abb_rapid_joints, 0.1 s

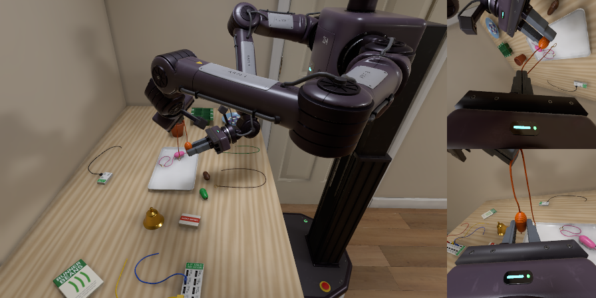R joints 100 -11 -137 100 -27 -72 -5, 520 128 951, 89 36 -26, 33 -93 -15, 22. L joints 88 56 -86 92 -56 35 104, 548 126 1065, 5 -76 -65, 56 56 -61, 1. Torso joints 758. Base. Camera 400 776 1404, 2 -83 -56, -100 -4 3
T_ROB_R: MoveAbsJ [100.2,-11.3,-136.8,99.6,-26.9,-71.8,-5.1], vmax, fine, tool0;
T_ROB_R: g_MoveTo 21.7;
T_ROB_L: MoveAbsJ [88.2,55.6,-86.5,91.9,-55.8,34.7,104.3], vmax, fine, tool0;
T_ROB_L: g_MoveTo 0.5;
Set_torso [758.4];
Set_base [0.0,0.0,0.0];

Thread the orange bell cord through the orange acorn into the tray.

T_ROB_R: g_MoveTo 0.0;
T_ROB_L: g_MoveTo 0.4;
